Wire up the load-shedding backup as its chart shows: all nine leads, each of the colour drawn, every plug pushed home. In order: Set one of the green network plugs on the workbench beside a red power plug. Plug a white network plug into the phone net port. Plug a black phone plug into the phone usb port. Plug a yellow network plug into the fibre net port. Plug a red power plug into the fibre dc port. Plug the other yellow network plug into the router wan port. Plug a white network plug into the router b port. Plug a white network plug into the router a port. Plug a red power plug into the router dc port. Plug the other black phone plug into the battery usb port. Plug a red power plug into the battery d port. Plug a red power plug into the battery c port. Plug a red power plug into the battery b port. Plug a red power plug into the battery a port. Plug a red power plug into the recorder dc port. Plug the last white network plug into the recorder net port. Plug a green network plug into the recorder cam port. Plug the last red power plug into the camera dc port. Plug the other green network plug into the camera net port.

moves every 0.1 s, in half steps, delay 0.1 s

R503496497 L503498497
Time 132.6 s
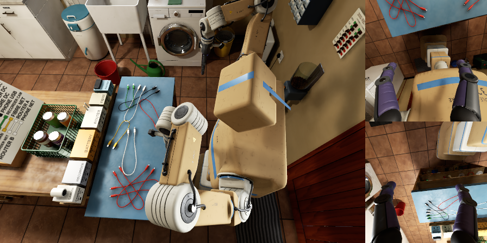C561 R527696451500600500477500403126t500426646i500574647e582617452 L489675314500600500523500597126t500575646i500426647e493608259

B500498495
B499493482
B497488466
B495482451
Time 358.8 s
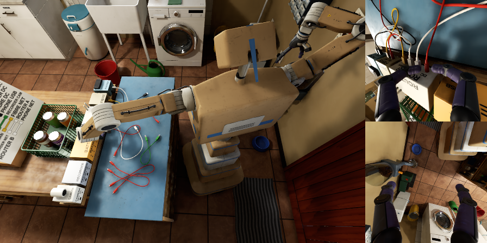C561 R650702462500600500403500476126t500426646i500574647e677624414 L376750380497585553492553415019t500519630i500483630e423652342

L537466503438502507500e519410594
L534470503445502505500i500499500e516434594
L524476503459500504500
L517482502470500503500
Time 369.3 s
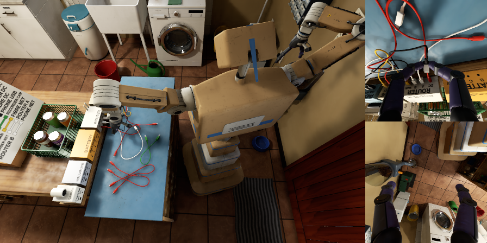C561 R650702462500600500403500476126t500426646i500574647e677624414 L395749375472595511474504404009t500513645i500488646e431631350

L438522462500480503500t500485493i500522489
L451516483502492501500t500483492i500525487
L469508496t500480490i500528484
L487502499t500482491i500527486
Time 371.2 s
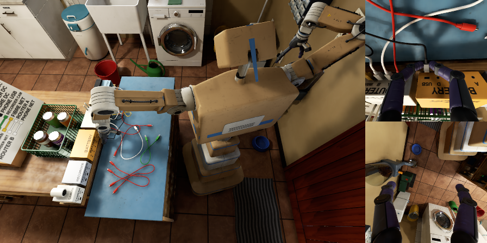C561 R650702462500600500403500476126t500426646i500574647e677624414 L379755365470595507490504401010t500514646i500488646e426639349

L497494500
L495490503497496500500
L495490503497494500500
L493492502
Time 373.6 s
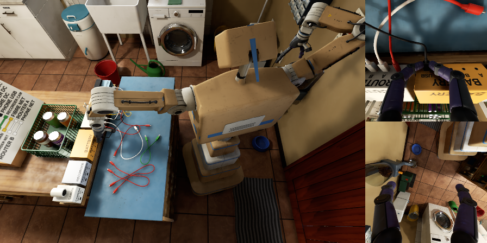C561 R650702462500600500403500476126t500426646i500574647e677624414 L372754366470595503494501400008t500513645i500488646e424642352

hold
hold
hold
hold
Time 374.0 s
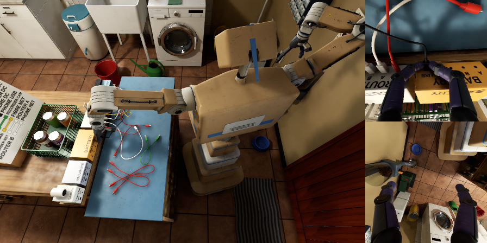C561 R651702462500600500403500476126t500426646i500574647e677624414 L371754367470595500494498400008t500513645i500488646e424642353

hold
hold
hold
hold
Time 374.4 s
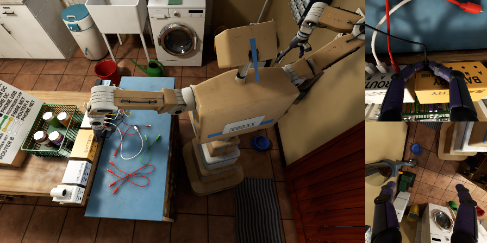C561 R651702462500600500403500476126t500426646i500574647e677624414 L371754367470595500494498400008t500513645i500488646e424642353

hold
hold
hold
hold
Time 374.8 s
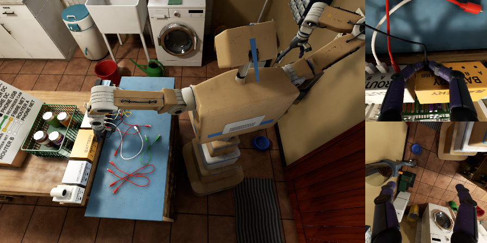C561 R651702462500600500403500476126t500426646i500574647e677624414 L371754367470595500494498400008t500513645i500488646e424642353

hold
hold
hold
hold
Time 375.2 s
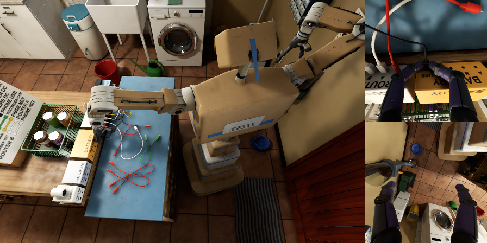C561 R651702462500600500403500476126t500426646i500574647e677624414 L371754367470595500494498400008t500513645i500488646e424642353

hold
hold
hold
hold
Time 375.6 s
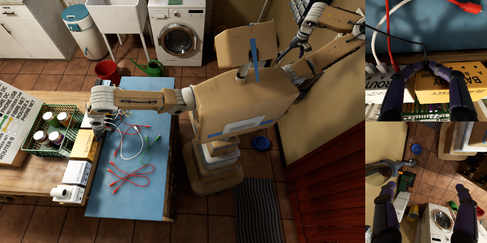C561 R651702462500600500403500476126t500426646i500574647e677624414 L371754367470595500494498400008t500513645i500488646e424642353

hold
hold
hold
L493498499t500488495i500518492
L496498499t500499500i500501500
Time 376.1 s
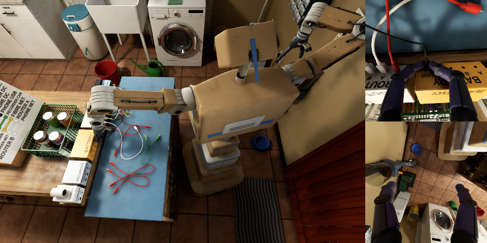C561 R651702462500600500403500476126t500426646i500574647e677624414 L371754367470595500494498400008t500513645i500488646e424642353

L498494499t500499500
L501488498t500499500i500501500
L511472499t500499499
L525454498t500499499i500501499
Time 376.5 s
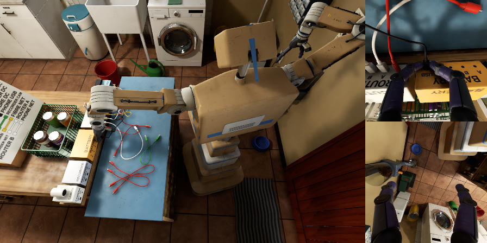C561 R650702462500600500403500476126t500426646i500574647e677624414 L371753366469595500494498400012t500515646i500486647e424641353

L546444496503500500500t500502499i500497499
L562444493t500505500i500494500
L555454495503500500500t500505501
L540468497i500496501
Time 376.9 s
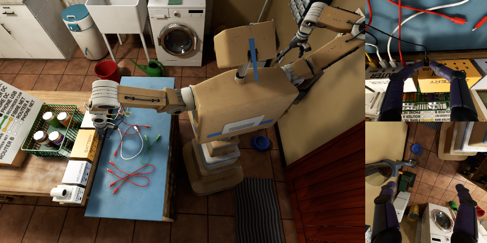C561 R650702462500600500403500476126t500426646i500574647e677624414 L380743366469595501494499400014t500516645i500485646e431631350

L520484499
L507494498
hold
hold
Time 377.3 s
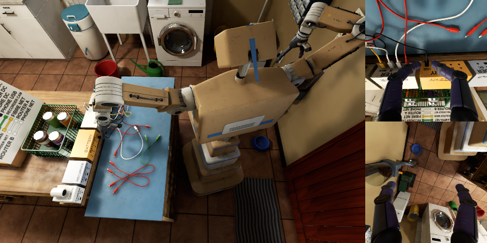C561 R650702462500600500403500476126t500426646i500574647e677624414 L385739366469595502494500400021t500519646i500481646e435626349

Lt500501500
Lt500508503i500492503
Lt500523505i500474505
Lt500540503i500456502
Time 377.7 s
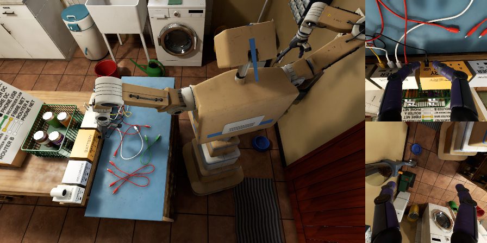C561 R650702462500600500403500476126t500426646i500574647e677624414 L385739366469595502494500400030t500524648i500477648e435627349

Lt500543498i500456498
Lt500532495i500467495
Lt500517496
Lt500507498
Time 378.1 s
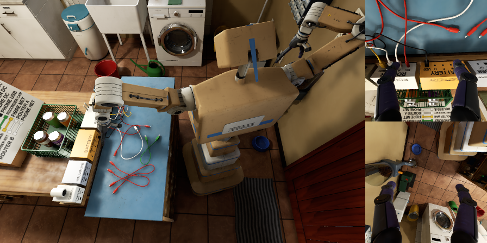C561 R650702462500600500403500476126t500426646i500574647e677624414 L385739366469595502494500400124t500570647i500430648e435627349

Lt500503499
hold
L503496500500502500500t500495500i500506500
L507498501500510500500t500487500i500512500
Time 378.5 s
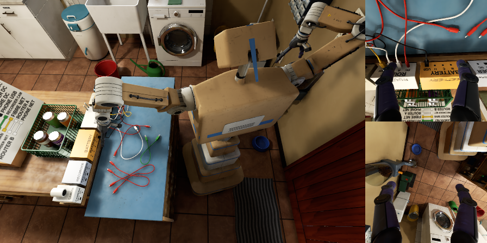C561 R650702462500600500403500476126t500426646i500574647e677624414 L385739366469595502494500400126t500575646i500426647e435627349

L510500504500522500500i500511500e504496498
L517502507501536498500t500490499i500510499e505498494
L524506513501548498500t500494500i500510500e506500490
L528508514501560498500t500495500i500511500
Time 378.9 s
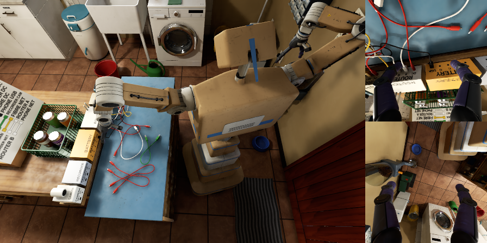C561 R650702462500600500403500476126t500426646i500574647e677624414 L388740368471595508474500403103t500560646i500441647e436626348

L532508515500568500500t500495500i500512500
L532508518500572500500t500494500i500511499
L534510519498574499500t500493500i500511494
L534510519498572499500t500492500i500512489
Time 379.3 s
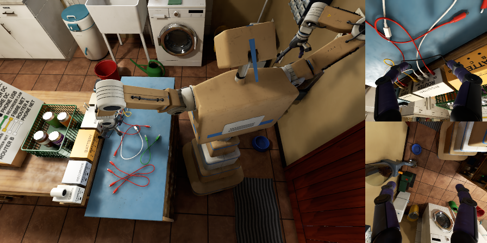C561 R650702462500600500403500476126t500426646i500574647e677625414 L394742372479595520431500428082t500553646i500454646e437627346

L534508519498572499500t500492499i500513485
L532508518498572499500t500492496i500511489
L532510518498574499500t500492492i500510494
L534510519501574498500t500491490i500510498
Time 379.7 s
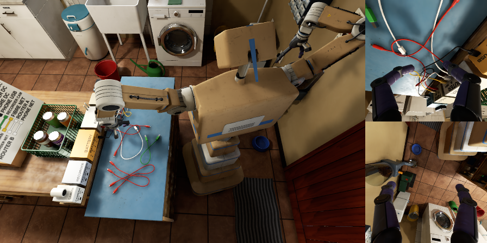C561 R650702462500600500403500476126t500426646i500574647e677625414 L401745376492596527404500474056t500543644i500470631e435628347

L534510519500574500500t500488488i500505500
L534508519500574500500t500490491i500505500e482504535
L535508520498574499500t500492495i500504500
L534510519497572500500t500495499i500504500
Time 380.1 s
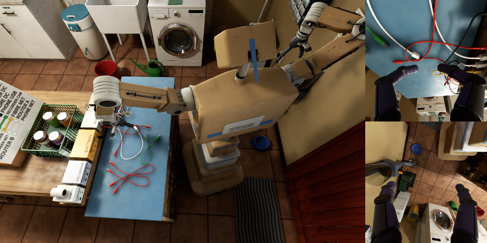C561 R650702462500600500403500476126t500426646i500574647e677624414 L409747381508596526404500528035t500530631i500478631e432630352

L534510519499574502500t500495500
L534508516500572500500t500493500
L535508518500572500500t500495499i500503499
L534510516499572502500t500493497i500509495
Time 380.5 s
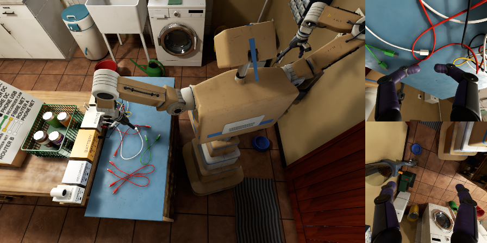C561 R650702462500600500403500476126t500426646i500574647e677624414 L416750385520596518432501574025t500522630i500481631e429631360

L534510519499574502500t500500499i500503499
L534508519500572500500t500496498i500507497
L532506518502568501500t500501502i500495503e501502557
L529506515502564501500
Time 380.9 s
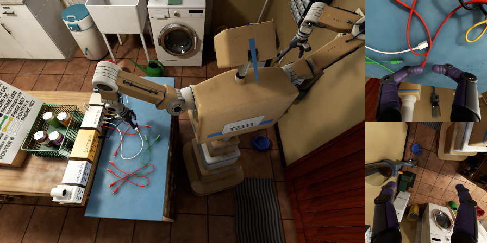C561 R650702462500600500403500476126t500426646i500574647e677624414 L423752389525597504481501598015t500518628i500487628e427632371

L524506513500552500500
L519504509500540500500
L513502506502526501500e502502515
L507500501502514501500e500502503
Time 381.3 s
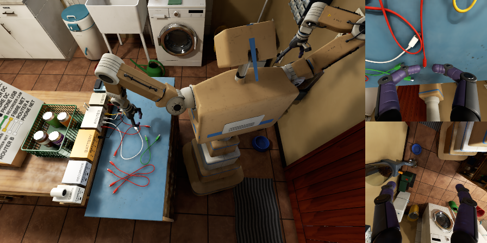C561 R650702462500600500403500476126t500426646i500574647e677624414 L428754392525597495516501599021t500520630i500482631e428632381

hold
L501496498
hold
hold
hold
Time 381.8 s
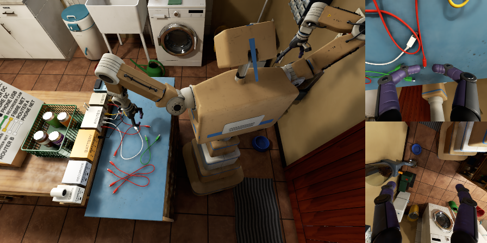C561 R650702462500600500403500476126t500426646i500574647e677624414 L429754392524597495520500598021t500520630i500481631e428632381

L511514494
L521532489t500499500
L530548487
L534556485500498500500
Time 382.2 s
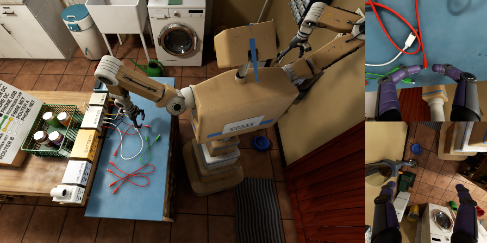C561 R650702462500600500403500476126t500426646i500574647e677624414 L431759391524597495520500598021t500519630i500481631e427635381

L527552487
L515538492
L505520497
hold
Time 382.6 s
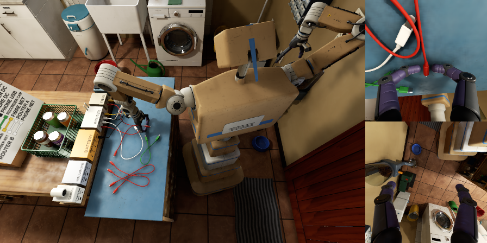C561 R650702462500600500403500476126t500426646i500574647e677624414 L436769389525597495519501598020t500518629i500482630e421645381

Lt500496501i500504501
hold
Li500504501
Lt500498501i500504501
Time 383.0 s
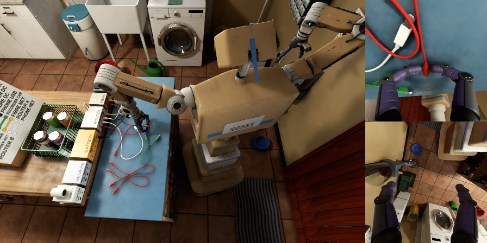C561 R650702462500600500403500476126t500426646i500574647e677624414 L436769389524597495519500598013t500515629i500485630e421645381

Lt500498501i500504501
Lt500498501i500504501
Lt500501500i500502499
Lt500497497i500508495
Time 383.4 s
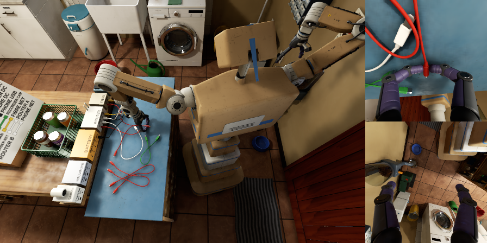C561 R650702462500600500403500476126t500426646i500574647e677624414 L436769389524597495519500598009t500513630i500488630e421645381

Lt500492495i500514491
Lt500491495i500515491
Lt500490495i500515492
hold
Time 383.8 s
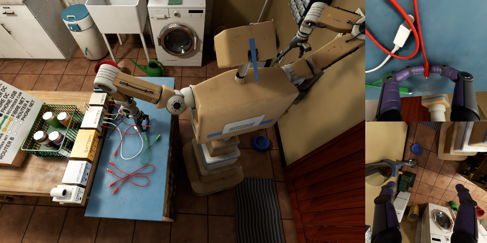C561 R650702462500600500403500476126t500426646i500574647e677624414 L436769389524597495519500598006t500513628i500490628e421646381

hold
L501480498t500488494i500518490
L500462497500496500500t500488493i500518488
L496452502500478500500t500491495i500515491
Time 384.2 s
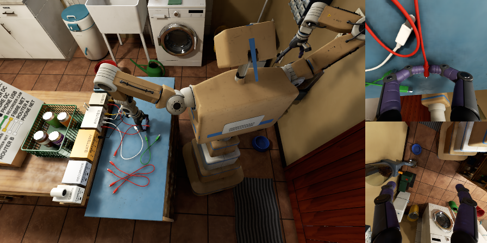C561 R650702462500600500403500476126t500426646i500574647e677624414 L436767389524597495519500598006t500512628i500490629e422644381

L492452503500458500500t500495498i500510496
L486462507500440500500i500509496e515468468
L482474508500426500500e509480465
L482482508500422500500t500493496i500512493e505488464
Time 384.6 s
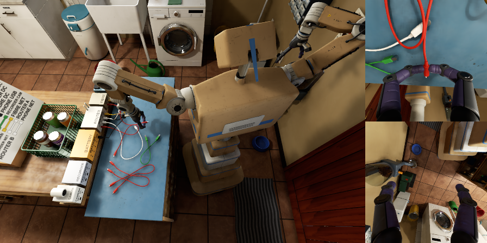C561 R650702462500600500403500476126t500426646i500574647e677625414 L433759391524597504484500599007t500512629i500489630e425636376

L481482510500422500500t500491495i500514492
L481482510500422500500t500490494i500516490
L482482508500422500500t500488493i500517489
L482482508502422501500t500487492i500519487
